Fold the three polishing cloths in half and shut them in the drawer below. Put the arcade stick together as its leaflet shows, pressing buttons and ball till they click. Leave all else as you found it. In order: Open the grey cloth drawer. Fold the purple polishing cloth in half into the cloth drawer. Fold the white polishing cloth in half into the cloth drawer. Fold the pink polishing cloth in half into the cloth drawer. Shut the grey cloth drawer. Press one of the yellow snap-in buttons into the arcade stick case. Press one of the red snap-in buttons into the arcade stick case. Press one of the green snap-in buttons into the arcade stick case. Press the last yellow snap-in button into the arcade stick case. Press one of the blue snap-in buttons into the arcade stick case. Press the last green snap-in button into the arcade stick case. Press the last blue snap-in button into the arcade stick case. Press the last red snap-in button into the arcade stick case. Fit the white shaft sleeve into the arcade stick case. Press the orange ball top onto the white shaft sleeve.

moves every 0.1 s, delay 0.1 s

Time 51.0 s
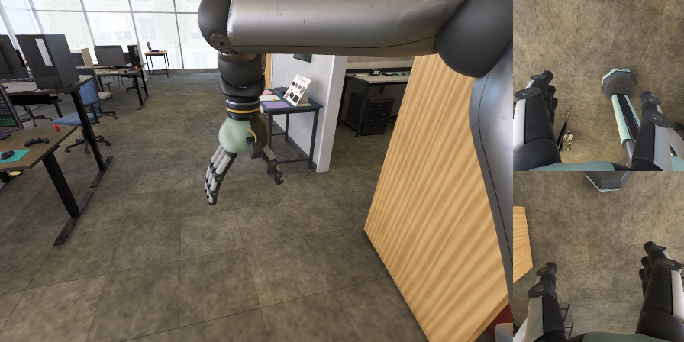C530 R495571353501600500406501466126t500425645i523574647m500574647r477574647e556498311 L369573312500600500594500534126t500576645i523426647m500426647r477426647e385501239 E480530

B531500500
B533501500
B535501500
B536500500
B539500500
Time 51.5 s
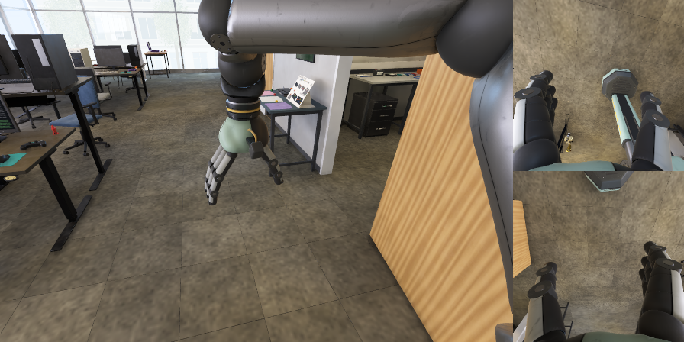C530 R495571353501600500406501466126t500425645i523574647m500574647r477574647e556498311 L369573312500600500594500534126t500576645i523426647m500426647r477426647e385501239 E480530

B540501500
B542501500
B543501500
B544501500
B546500500
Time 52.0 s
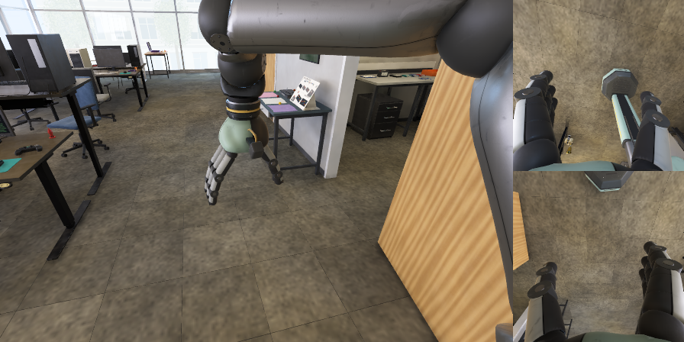C530 R495570353501600500406501466126t500425645i523574647m500574647r477574647e556498311 L369573312500600500594500534126t500576645i523426647m500426647r477426647e385501239 E480530

B547500500
B550501500
B551501499
B551501500
B552501500
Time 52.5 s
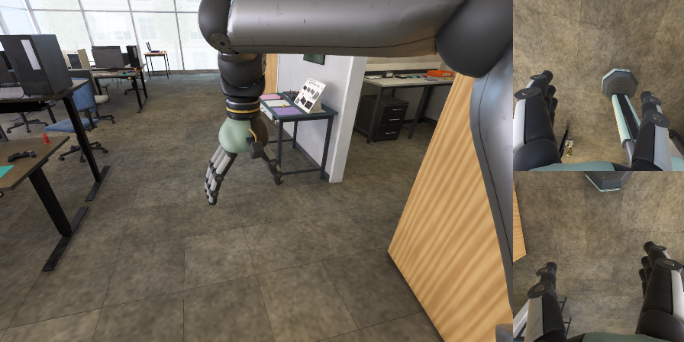C530 R495571353501600500406501466126t500425645i523574647m500574647r477574647e557498308 L369573312500600500594500534126t500576645i523426647m500426647r477426647e386501236 E480530

B553501500
B555501500
B555501500
B555501500
B557501500
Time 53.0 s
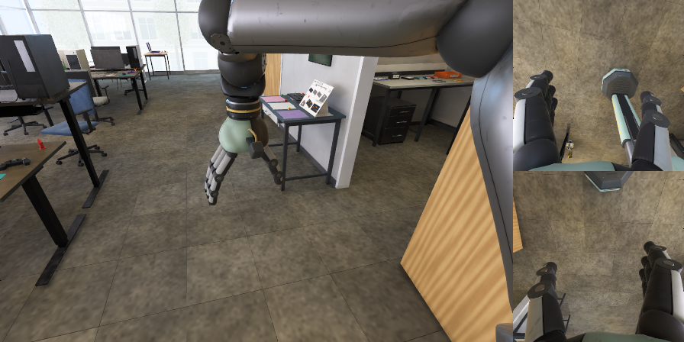C530 R495570353501600500406501466126t500425645i523574647m500574647r477574647e556498311 L369573312500600500594500534126t500576645i523426647m500426647r477426647e385501239 E480530

B557501500
B558501500
B557501499
B559501499
B558501500
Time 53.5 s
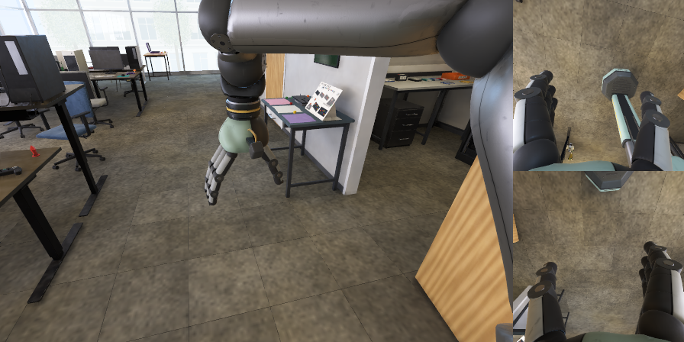C530 R495570353501600500406501466126t500425645i523574647m500574647r477574647e557498308 L369573312500600500594500534126t500576645i523426647m500426647r477426647e386501236 E480530

B559501500
B559500500
B559501500
B558501500
B558501500
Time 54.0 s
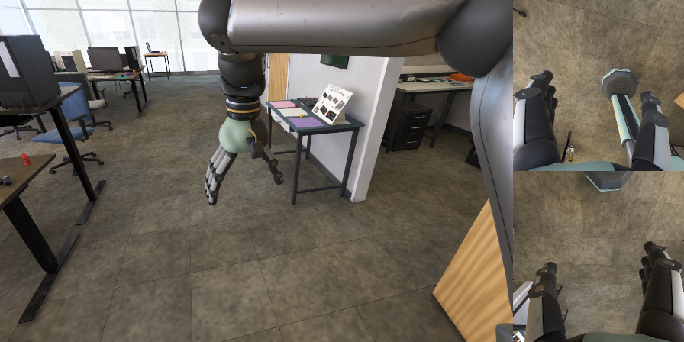C530 R495571353501600500406501466126t500425645i523574647m500574647r477574647e557498307 L369573312500600500594500534126t500576645i523426647m500426647r477426647e386501235 E480530

B557501500
B558501500
B557501500
B557501500
B557501500
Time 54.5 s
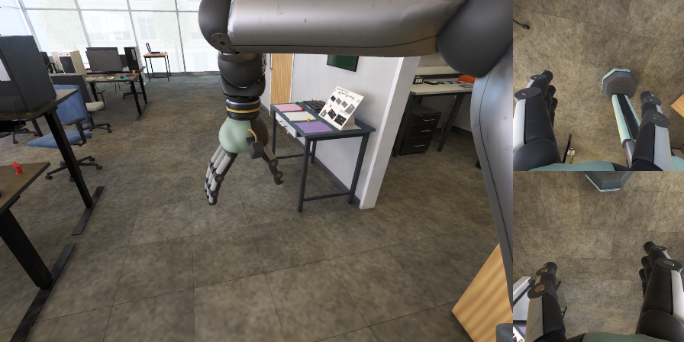C530 R495570353501600500406501466126t500425645i523574647m500574647r477574647e556498311 L369573312500600501594500534126t500576645i523426647m500426647r477426647e385501238 E480530

B555501500
B555501500
B554501500
B553501500
B550500499
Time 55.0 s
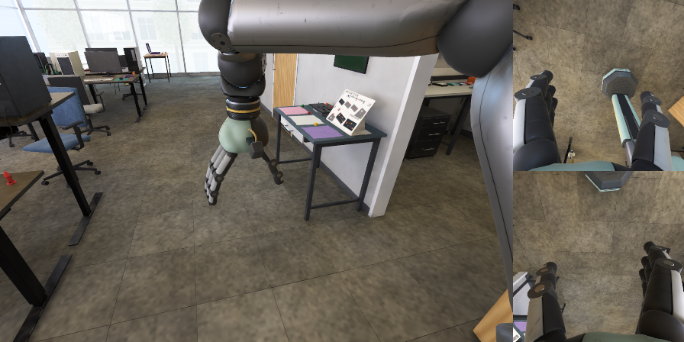C530 R495570353501600500406501466126t500425645i523574647m500574647r477574647e557498308 L369573312500600500594500534126t500576645i523426647m500426647r477426647e386501236 E480530

B551500499
B549501500
B548501500
B546501500
B545501500
